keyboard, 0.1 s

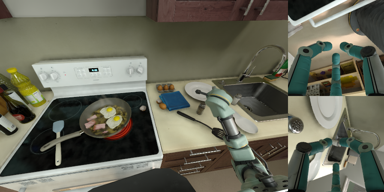R 425 425 512, 50 46 73, 63 -77 6, 52, tips 0 -18 147, 15 8 147, -58 33 147. L -440 362 79, 0 100 0, 96 0 27, 20, tips 0 18 147, 15 -9 147, -15 -9 147. Base. Head -15 40. Camera 648, 0 64 76, 100 0 0

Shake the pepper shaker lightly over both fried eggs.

R> a16 s8 q1 x1 L> x1
